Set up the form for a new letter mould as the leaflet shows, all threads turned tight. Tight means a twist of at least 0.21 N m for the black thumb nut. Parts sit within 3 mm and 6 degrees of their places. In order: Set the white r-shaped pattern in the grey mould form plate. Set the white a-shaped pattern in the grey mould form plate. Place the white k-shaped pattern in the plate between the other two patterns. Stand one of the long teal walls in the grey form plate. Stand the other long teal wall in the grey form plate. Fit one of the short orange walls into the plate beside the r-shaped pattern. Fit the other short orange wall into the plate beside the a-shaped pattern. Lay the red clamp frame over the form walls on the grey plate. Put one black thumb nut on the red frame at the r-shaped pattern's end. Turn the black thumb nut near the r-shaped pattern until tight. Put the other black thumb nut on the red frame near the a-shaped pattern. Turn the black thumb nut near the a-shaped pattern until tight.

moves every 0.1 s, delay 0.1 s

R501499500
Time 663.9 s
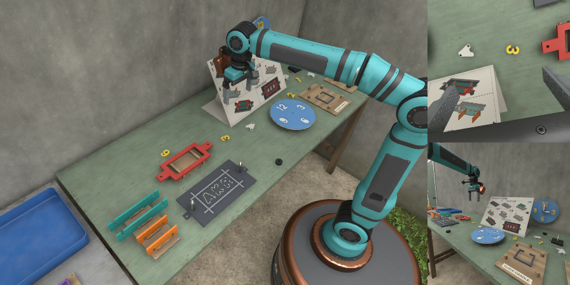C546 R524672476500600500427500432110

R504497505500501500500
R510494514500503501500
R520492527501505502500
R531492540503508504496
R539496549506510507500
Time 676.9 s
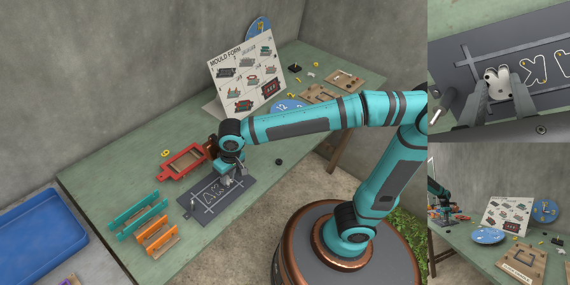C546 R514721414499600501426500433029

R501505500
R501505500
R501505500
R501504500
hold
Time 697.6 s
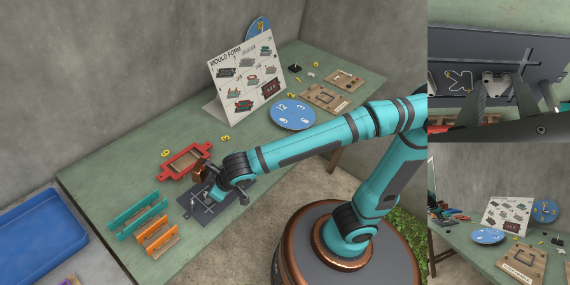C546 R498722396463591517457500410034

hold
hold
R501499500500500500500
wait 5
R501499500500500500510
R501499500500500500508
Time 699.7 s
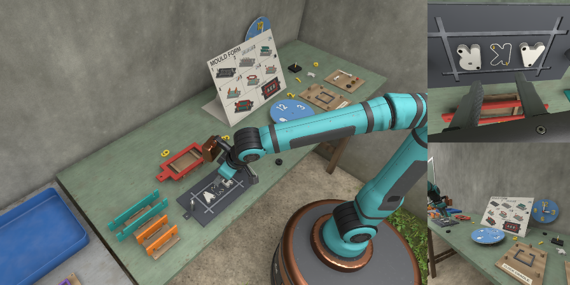C546 R508709411466592517447496415042

R547477567495515501500
R547481568496515502503
R548484569496516503500
R548485570497517504500
R547487570498517504500
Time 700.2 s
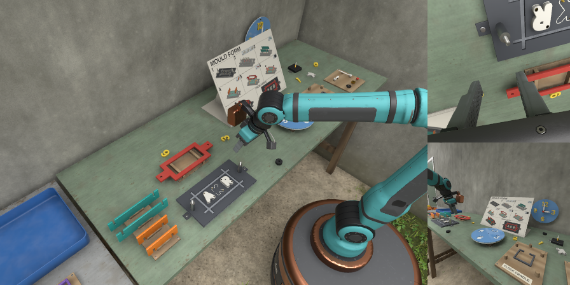C546 R530699443467593516428487431045

R547489570500518503505
R548491571501518503500
R549493572502519502500
R549494572502519501500
R549496572501519500504
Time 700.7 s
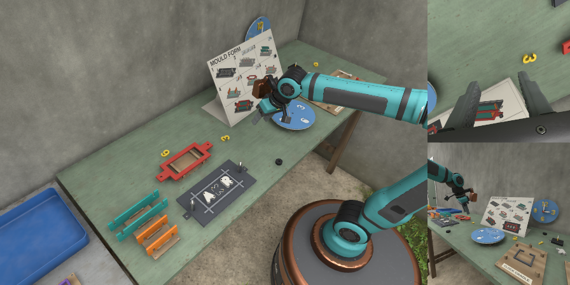C546 R548695470467592523415482450050

R549497572501519499500
R549498572501519499500
R549499572502519499500
R550501571502519499500
R550502571501519498500
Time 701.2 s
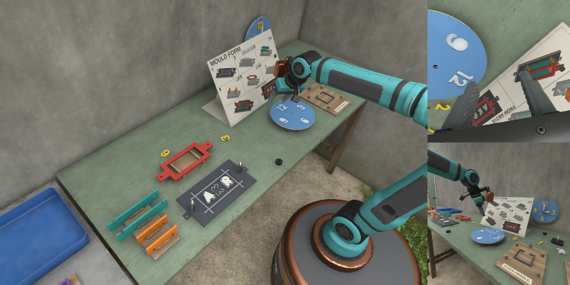C546 R571694503475591532404482478054

R551504571500520497503
R550506571500520496500
R551507571499519495500
R551509570499519494500
R551510570499519493500
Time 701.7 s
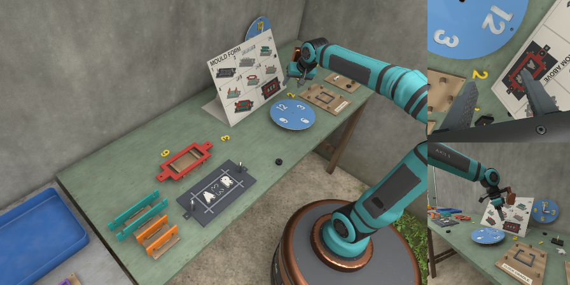C546 R592696533488593536401486505057

R550512570500519492500
R550514570500518492500
R549517569501518492500
R549520568501517493500
R547523567502516494500
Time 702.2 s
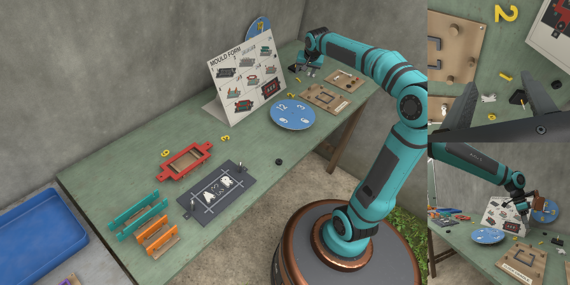C546 R613702563507593535405496532057

R544524563503514496500
R537525554503512497500
R529522542503509498500
R519517529502506498500
R512511518502504499500
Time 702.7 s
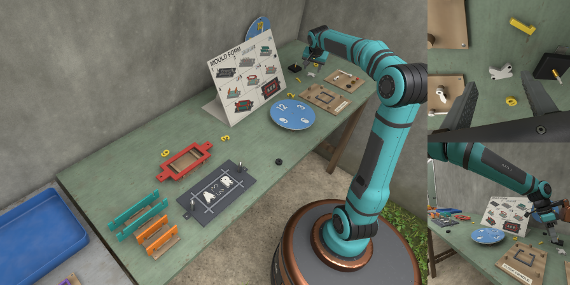C546 R629711585518592535412499548057

R505506509
hold
hold
hold
hold
hold
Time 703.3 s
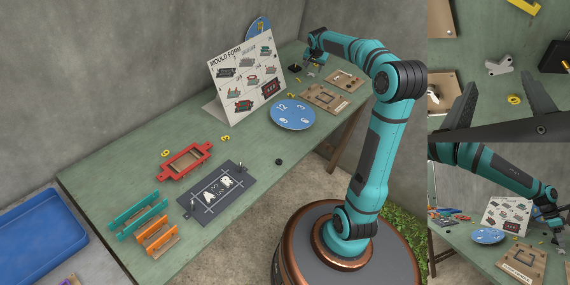C546 R632715591520591536414499551057

R500498498
R499498498
hold
R499498498
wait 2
R501503501
R501509503
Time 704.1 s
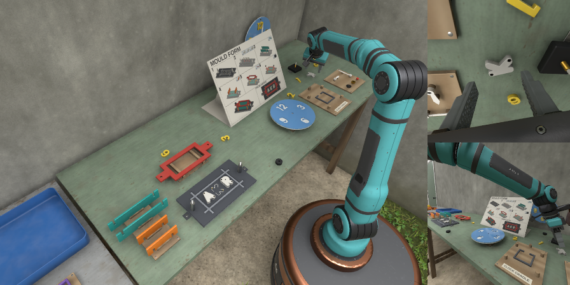C546 R631714590520591536414499551057

R502517506
R503521508
R504520507500500499500
R503516506
R502510503
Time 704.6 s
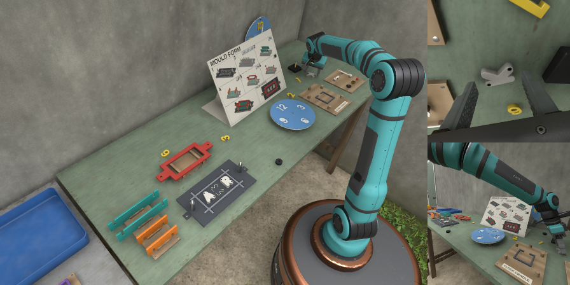C546 R632722593520591535414499551057

R502506502
hold
hold
hold
R500499499500500500472
hold
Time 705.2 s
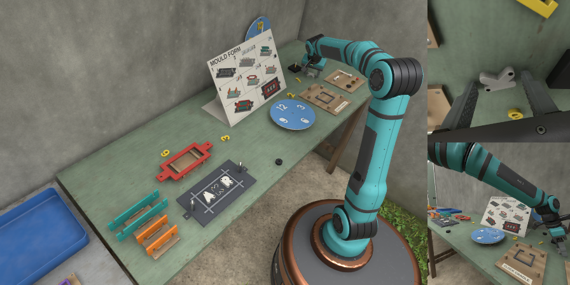C546 R633725594520591536414499551057

hold
hold
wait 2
R497492495500499500500
R495485490499497500500
R489477482498494499500
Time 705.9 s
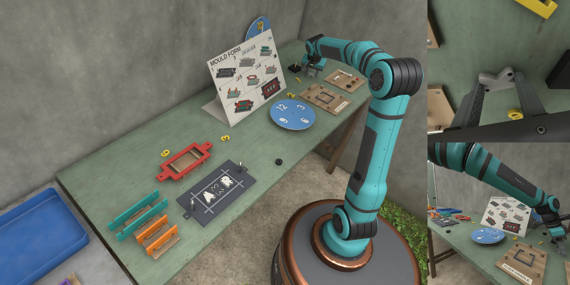C546 R632723593520591535413500550040

R485473474496491499500
R476468463495486499500
R469464453494481500500
R462462444494477500500
R459464439494475501500
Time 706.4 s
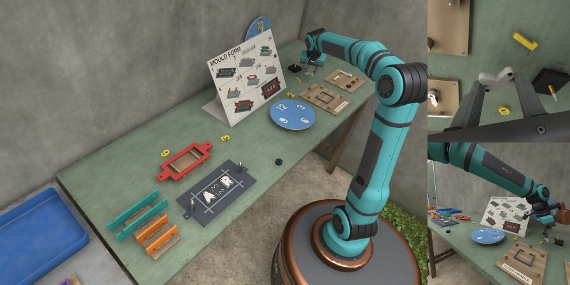C546 R624712580515593533406504533040

R456468436496473502500
R454472435498472503500
R453475434500471504500
R452477433502470504500
R452480433504470503500
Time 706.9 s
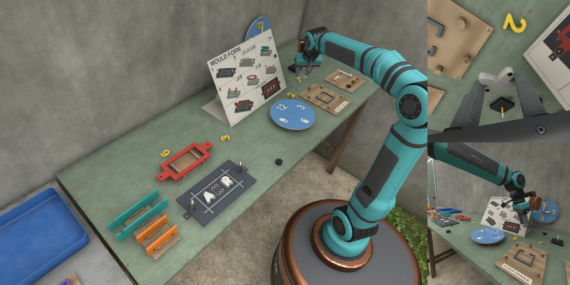C546 R605700553500594533400502493040

R452482433505469502500
R452485432506469501500
R452487432506469500500
R452490431505469498500
R452492431504469497500
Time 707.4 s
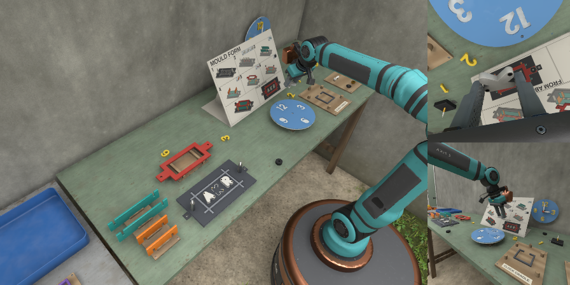C546 R582693522482591536416505446040

R452494431503469496500
R453496430502468496500
R453497430502468496500
R453499430502468496500
R452501430501468496500
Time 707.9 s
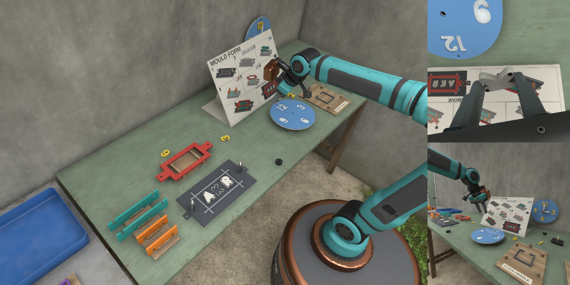C546 R564691496474591531445512417040

R453503429500468495500
R453506428497468495500
R454507428495468495500
R454509427492468495500
R454511428491468495500
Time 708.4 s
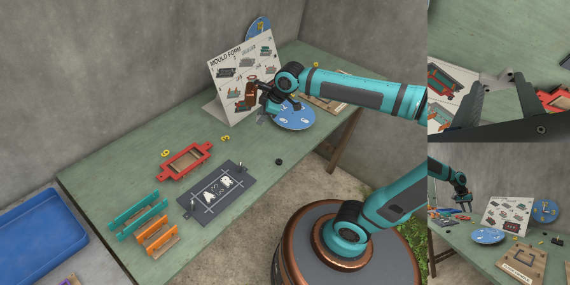C546 R544693466470594516490514401040

R454514427490469496500
R455516428490469498500
R455518429490470500500
R456521430490471502500
R456525431492472504500
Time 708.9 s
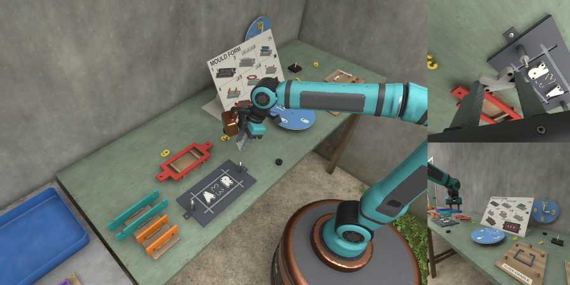C546 R524700435473596491535501406040

R457529434493474506500
R462531441495477507500
R468532451496481507500
R476528464498486506500
R484523475499490505500
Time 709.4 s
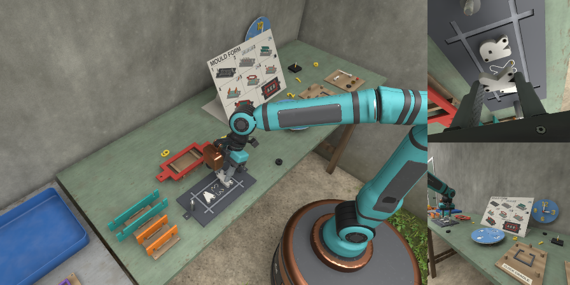C546 R508713410472592474565499424040

R491516486
R497511495
R500505499
hold
hold
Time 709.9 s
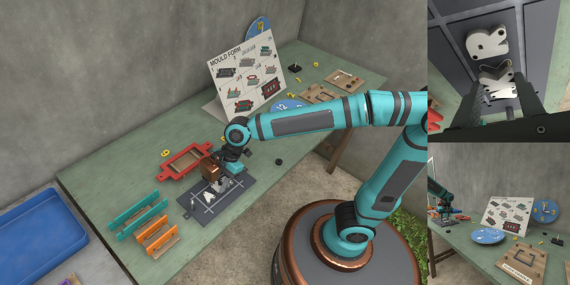C546 R504719405470591472570501429040

hold
hold
hold
R502499501
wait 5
R501500499501499499500
R501501499
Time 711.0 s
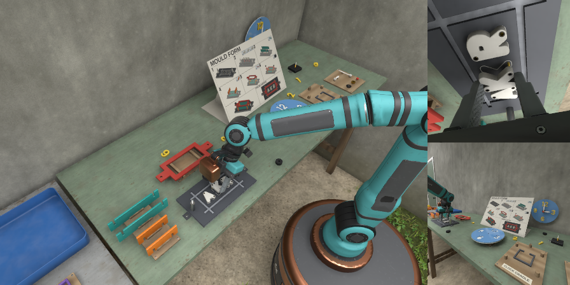C546 R505719406470591472570501429040

R501502499
R502503500
R502503500
R501504500
R501505500
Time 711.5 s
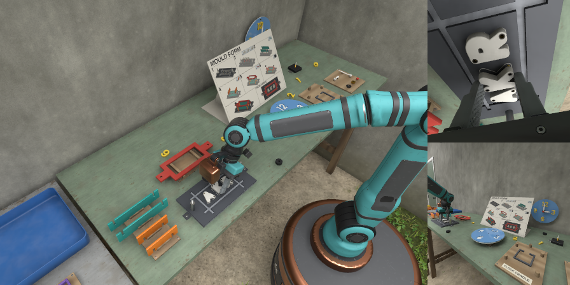C546 R505721406472592472571500429040

hold
R501502500
hold
hold
R501500500500500500510
R501498500500500500508
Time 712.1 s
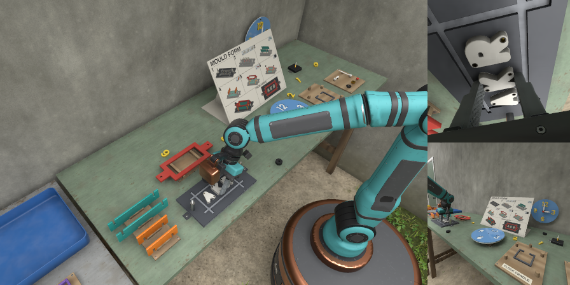C546 R505722406472592472571500429040

R499490499
R496480498501500501500
R485469496504501502500
R473463494507502504494
R458463492512503506500
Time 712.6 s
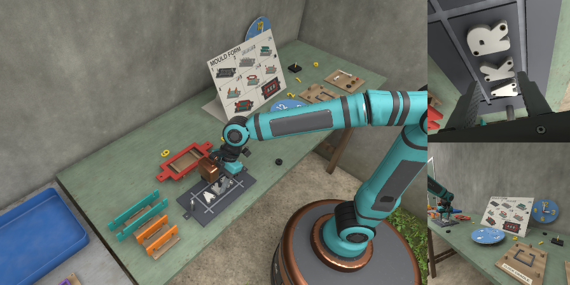C546 R503717405471592473571502429048

R449466490515504508490
R442472487514503508500
R439477485511503507494
R437483483
R437488482500500502500
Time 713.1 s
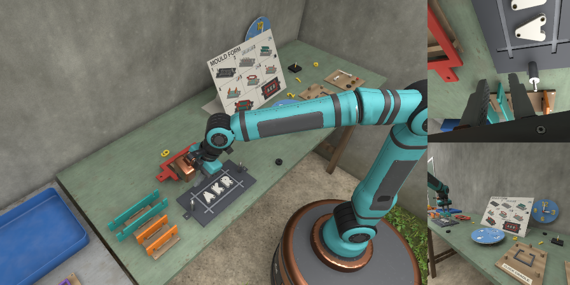C546 R478703400461592493566522428026

R438493479493499499500
R440498478487497496500
R442503477484497494500
R445508478484496494500
R455510480488497496500
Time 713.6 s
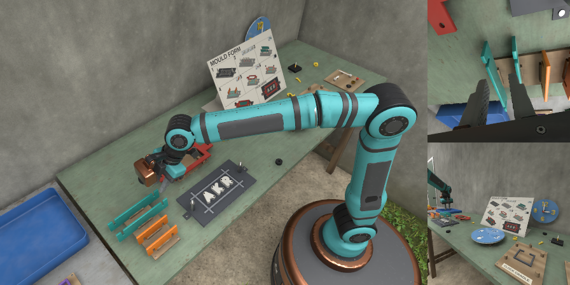C546 R452702391466592480568510428026

R467511485493498498500
R481507490
R490505494499500500500
R496502497
hold
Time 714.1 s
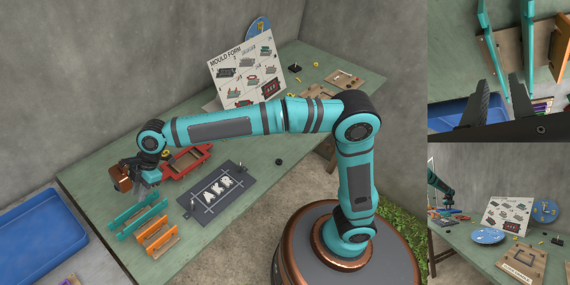C546 R439706386469591471570501429026

hold
hold
R500504498
R497510496
R494518493499500500500
R493522493
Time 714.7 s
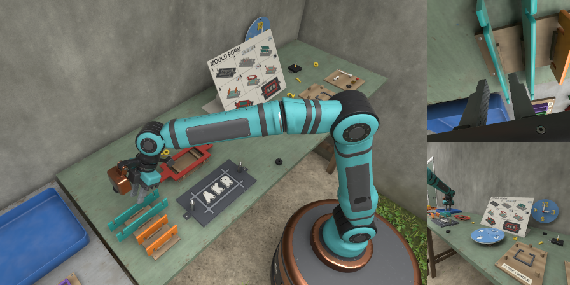C546 R439708385469591471570501429026

R494521493
R495518494
R496512495
R498508497
hold
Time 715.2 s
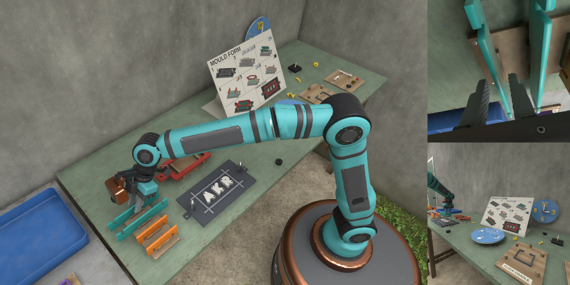C546 R435717382469591471570500429026

hold
R501498500
R501498500500500500473
hold
hold
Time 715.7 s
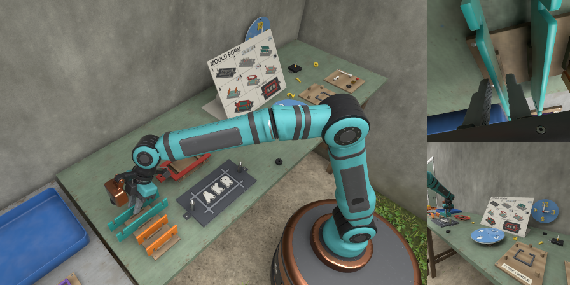C546 R435718382469591471570500429010

hold
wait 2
R502490500
R503481501
R510471505502500501500
R519467510504501502500
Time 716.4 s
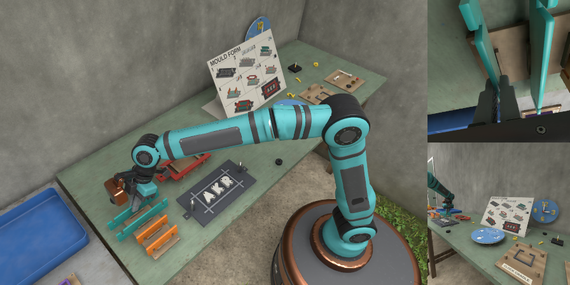C546 R435716382470591471570500429005

R533466517508502504500
R543467523512503506500
R551471528515504508500
R555478531516504507500
R558486531512503505500
